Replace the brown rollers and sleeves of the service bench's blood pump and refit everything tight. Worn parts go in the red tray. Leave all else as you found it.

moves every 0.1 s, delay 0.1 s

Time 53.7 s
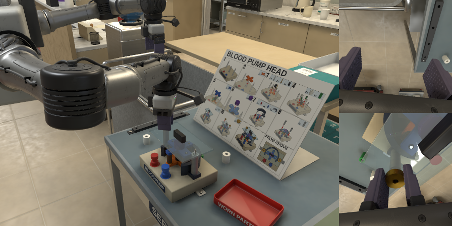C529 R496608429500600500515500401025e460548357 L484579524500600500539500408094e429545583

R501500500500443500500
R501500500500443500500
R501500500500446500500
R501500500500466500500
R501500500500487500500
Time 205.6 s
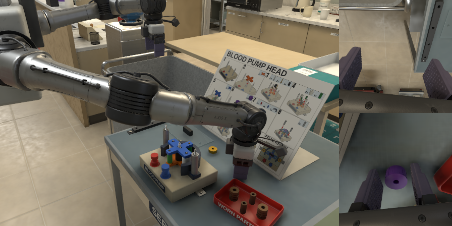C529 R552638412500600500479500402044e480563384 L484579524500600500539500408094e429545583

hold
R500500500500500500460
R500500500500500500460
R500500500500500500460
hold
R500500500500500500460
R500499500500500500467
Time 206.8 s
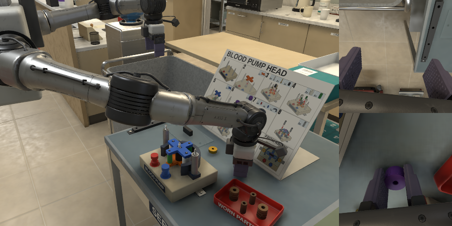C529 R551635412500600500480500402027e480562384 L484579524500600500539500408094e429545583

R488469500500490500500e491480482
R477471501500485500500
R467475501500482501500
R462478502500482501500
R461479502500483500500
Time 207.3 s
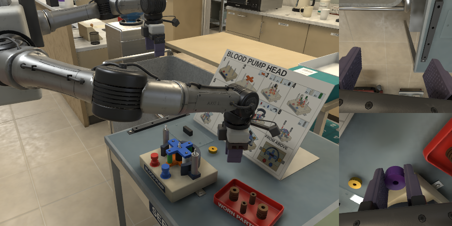C529 R541622413500600500502500400027e472554370 L484579524500600500539500408094e429545584

R461479502500482500500
R461478502500482501500
R461479502500482501500
R461479502500482501500
R461480502500483501500
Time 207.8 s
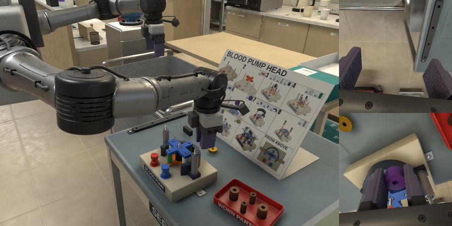C529 R520611414501600500534500406027e460552357 L484579524500600500539500408094e429545584

R465485502500485501500
R471491502500487500500
R484496501500492500500
R495499500500497501500
R500500500
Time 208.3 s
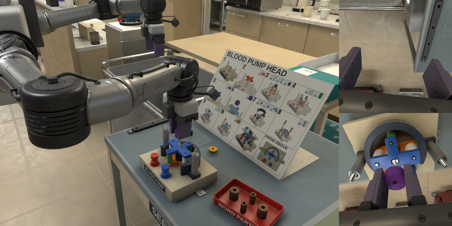C529 R506605414501600500554500416027e454552352 L484579524500600500539500408094e429545583

hold
R500502500
R500511500
R500521500
R500522500e501500502
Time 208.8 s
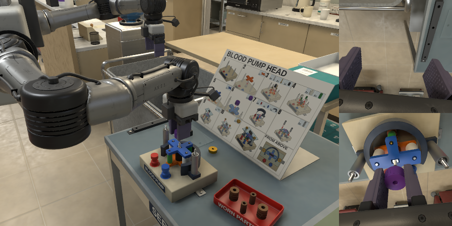C529 R507609414500600500554500416027e454553352 L484579524500600500539500408094e429545583

R500517500500504500500
R500508500500522499500
R500503500500542499500
R500501500500554500500
R500501500500556500500
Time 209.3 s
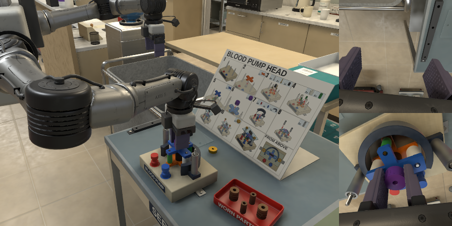C529 R506613414500600500516500401027e455554352 L484579524500600500539500408094e429545583

R500501500500556500500
R500501500500556500500e500498501
R500501500500556500500
R500501500500556500500
R500501500500556500500
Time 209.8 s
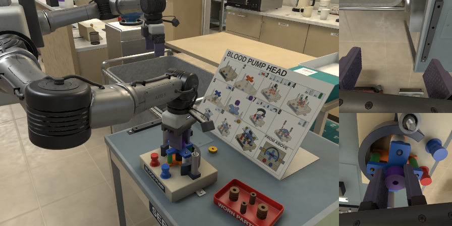C529 R506614414500600500418500442027e455554352 L484579524500600500539500408094e429545583

R500501500500556500500
R500501500500556500500e501499502
R500501500500556500500
R500501500500556500500
R500501500500555500500
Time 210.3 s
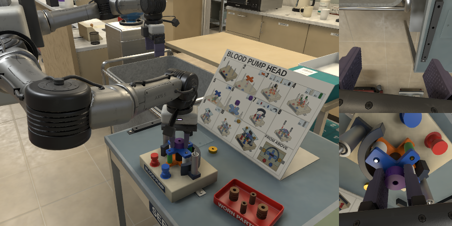C529 R506614414500600500408500539027e455554352 L484579524500600500539500408094e429545583

R500501500500555500500
R500501500500556500500e500498501
R500501500500556500500
R500501500500556500500
R500501500500555500500
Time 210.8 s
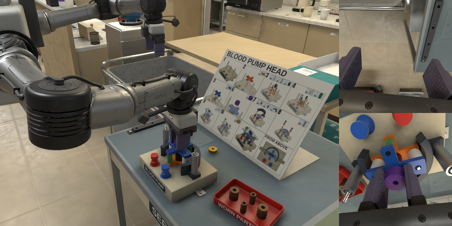C529 R507614414500600500474500597027e455554352 L484579524500600500539500408094e429545583

R500501500500555500500
R500501500500555500500e500499501
R500501500500556500500
R500501500500556500500
R500501500500555500500
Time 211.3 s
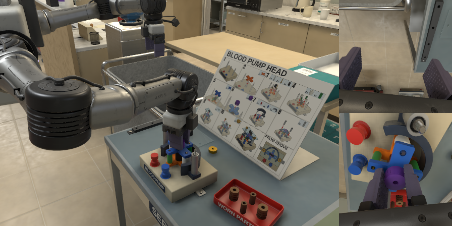C529 R507614414500600500568500573027e455554352 L484579524500600500539500408094e429545583

R500501500500555500500e500499501
R500501500500556500500
R500501500500556500500
R500501500500552500500
R500501500500533500500
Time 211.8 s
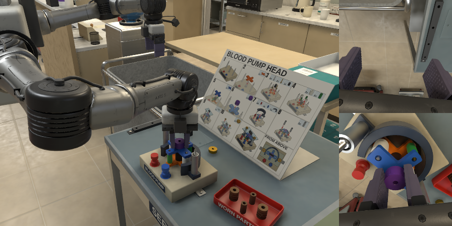C529 R506614414500600500596500473027e455554352 L484579524500600500539500408094e429545583

hold
hold
hold
R500501500500500500512
hold
hold
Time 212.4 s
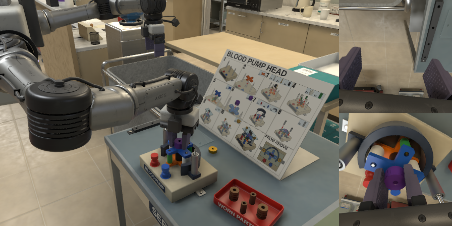C529 R506614414500600500592500462033e455554352 L484579524500600500539500408094e429545583

hold
hold
hold
R500499501500487500500
R500499501500465500500e500497501
R500500500500449500500
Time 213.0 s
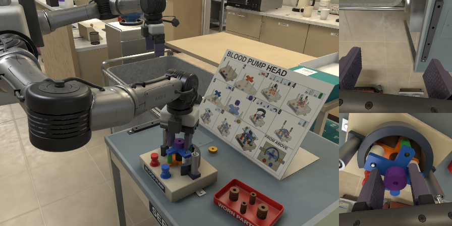C529 R506614414500600500597500475039e455554352 L484579524500600500539500408094e429544583

R500500500500444500500
R500500500500443500500
R500500500500442500500
R500500499500443500500e500497500 Le500501500
R500500500500443500500
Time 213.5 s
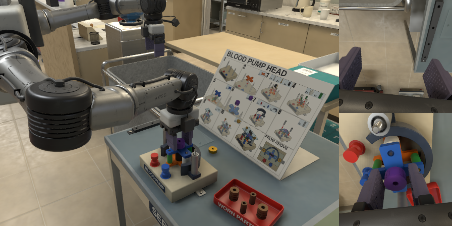C529 R506614414500600500571500570039e455554352 L484579524500600500539500408094e429545584

R500500500500443500500
R500501500500443501500
R500500500500443500500
R500499500500443500500
R500500500500443500500e500497500 Le500501500
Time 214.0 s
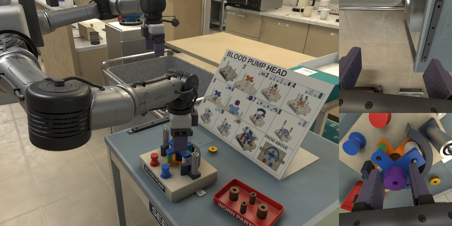C529 R506614414500600500476500597039e455554352 L484579524500600500539500408094e429545584

R500500500500443500500
R500500500500442500500
R500501500500443500500
R500500500500443500500
R500499500500443500500
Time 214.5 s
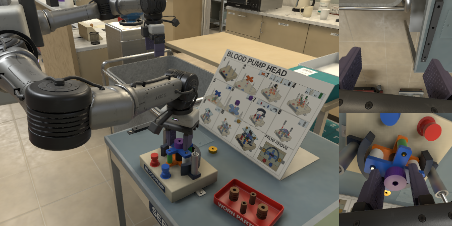C529 R506614414500600500404500527039e455554352 L484579524500600500539500408094e429545583

R500500500500443500500e500498501
R500500500500443499500
R500500500500443499500
R500500500500443500500
R500500500500443500500
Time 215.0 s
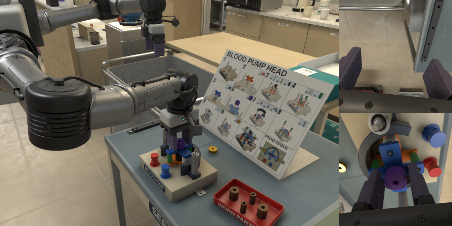C529 R506614414500600500428500431039e455554352 L484579524500600500539500408094e429545584

R500500500500443500500e501497501 Le500500499
R500500500500443500500
R500499500500443500500
R500500500500443500461
R500501500500443500500
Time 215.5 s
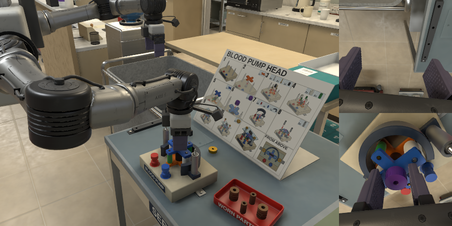C529 R506614414500600500524500403039e455554352 L484579524500600500539500408094e429545583

R500500500500455500500
R500500499500477500500
R500500500500506500500e500498500
R500501500500534500500
R500501500500551500500
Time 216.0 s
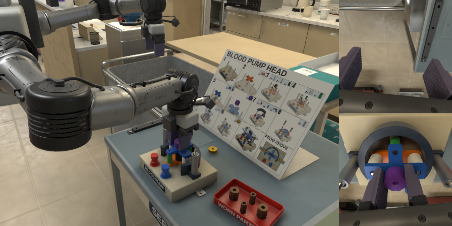C529 R506614414500600500559500419028e455554352 L484579524500600500539500408094e429545583

R500501500500557500500
R500501500500558500500e499497501
R500501500500558500500
R500501500500557500500
R500501500500557500500
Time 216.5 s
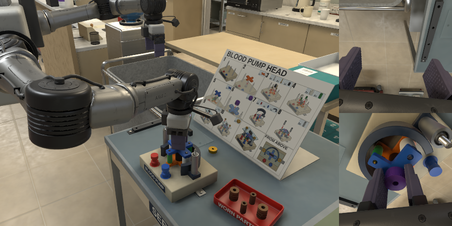C529 R507614414500600500461500408028e455553352 L484579524500600500539500408094e429545583

R500501500500558500500
R500501500500557500500
R500500500500557500500e501499502
R500500500500557500500
R500500500500558500500
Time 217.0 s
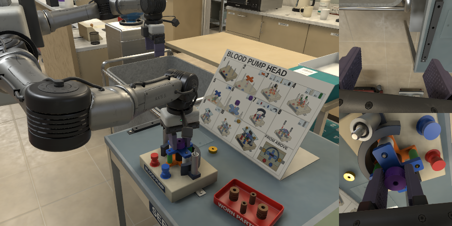C529 R506614414500600500401500488028e455554352 L484579524500600500539500408094e429545583

R500500500500558500500
R500500500500557500500e501499502
R500500500500557500500
R500500500500557500500
R500500500500557500500
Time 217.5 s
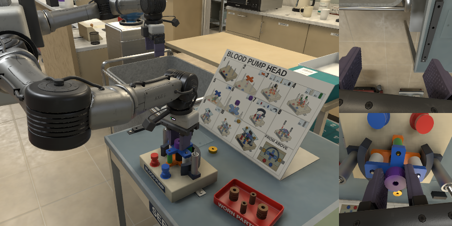C529 R506614414500600500440500580028e455554352 L484579524500600500539500408094e429545583

R500500500500557500500e501499502
R500500500500558500500
R500500500500557500500
R500500500500557500500
R500500500500557500500e500498501
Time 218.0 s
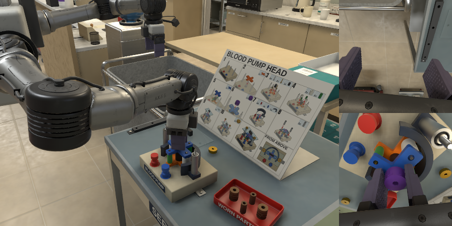C529 R506614414500600500539500592028e455554352 L484579524500600500539500408094e429545583

R500500500500557500500
R500500500500557500500
R500500500500557500500
R500500500500558500500
R500500500500558500500e499497501
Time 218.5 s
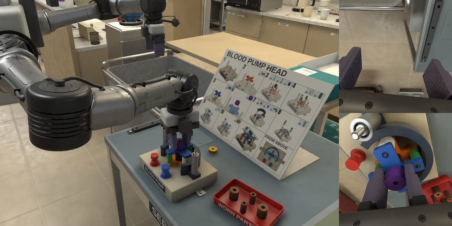C529 R506614414500600500600500502028e455554352 L484579524500600500539500408094e429545583

R500500500500545500500
R500500500500522500500
R500500500500506500500
hold
hold
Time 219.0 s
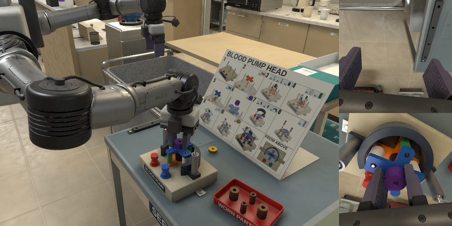C529 R506614414500600500593500462028e455554352 L484579524500600500539500408094e429545583

R500500500500500500511
hold
hold
hold
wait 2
R500500500500487500500
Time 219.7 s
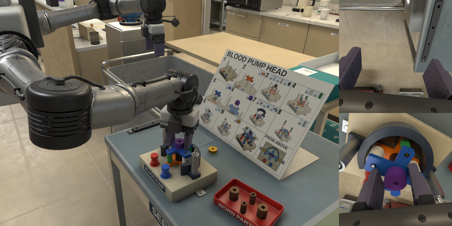C529 R506614414500600500593500462039e455554352 L484579524500600500539500408094e429545583

R500500500500465500500
R500500500500449500500
R500500500500444500500
R500500500500443500500
R500500500500443500500e500498501
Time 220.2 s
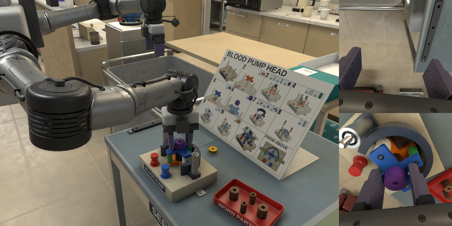C529 R506614414500600500590500545039e455554352 L484579524500600500539500408094e429545583

R500500500500443500500
R500499500500442500500
R500500500500443500500
R500500500500443500500e499498500
R500500500500443500500
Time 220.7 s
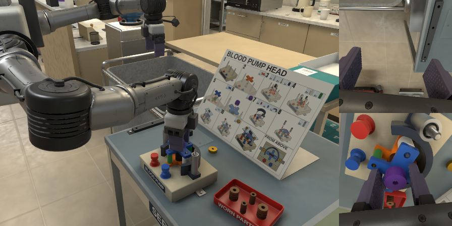C529 R506614414500600500517500599039e455554352 L484579524500600500539500408094e429545583

R500500500500443500500
R500500500500442500500
R500500500500442500500
R500500500500443500500e500498501
R500500500499443500500
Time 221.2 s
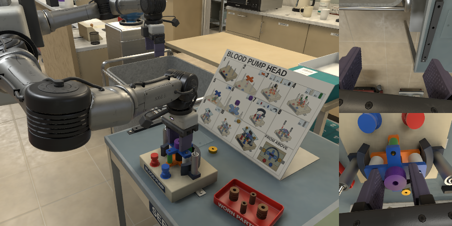C529 R506614414500600500423500564039e455554352 L484579524500600500539500408094e429545583

R500500500500443500500
R500501500500443500500
R500500500500443500500
R500499500500443500500e500498501
R500500500500443500500
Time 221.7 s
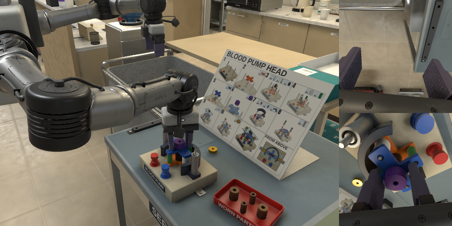C529 R506614414500600500410500456039e455554352 L484579524500600500539500408094e429544583

R500500500500443500500
R500500500500443500500
R500500500500443500500e500498500 Le500501500
R500500500500443500500
R500500500500443500500
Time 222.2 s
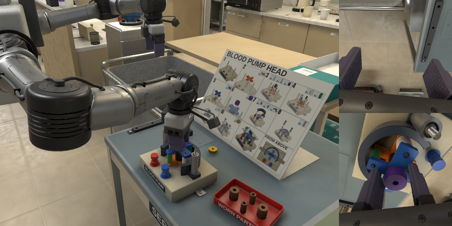C529 R507614414500600500493500400039e455553352 L484579524500600500539500408094e429545584

R500500500500443500461
R500500500500443500500
R500500500500455500500
R500500500500477500500e499497500
R500500500500506500500
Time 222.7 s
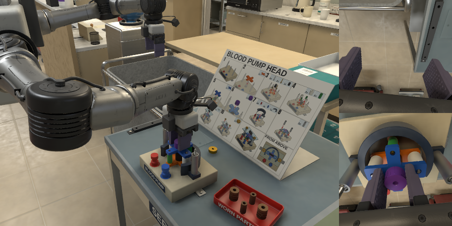C529 R506614414500600500568500427028e455554352 L485579524500600500539500408094e429545584

R500501500500534500500
R500501500500552500500
R500501500500557500500
R500501500500557499500e499498500 Le500501500
R500501500500557499500
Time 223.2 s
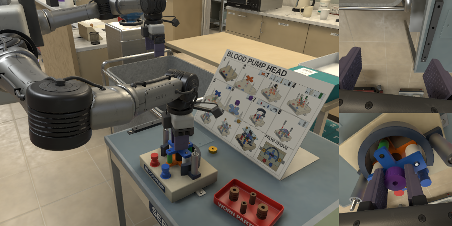C529 R506614414500600500502500400028e455554352 L484579524500600500539500408094e429545584

R500501500500557500500
R500501500500558500500
R500501500500558500500
R500501500500557500500
R500501500500557500500e500498500 Le500501500
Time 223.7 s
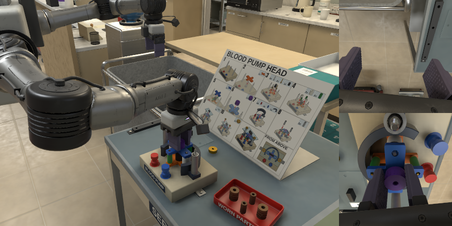C529 R506614414500600500414500449028e455554352 L484579524500600500539500408094e429545584

R500501500500558500500
R500500500500557500500
R500500500500557500500
R500500500500557500500
R500500500500558500500e501498501 Le500501500
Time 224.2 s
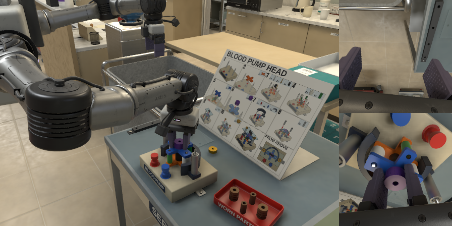C529 R506614414500600500418500557028e455554352 L484579524500600500539500408094e429545583

R500500500500558500500 Le499496500
R500500500500557500500
R500500500500557500500
R500500500500558500500e501498502
R500500500500557500500
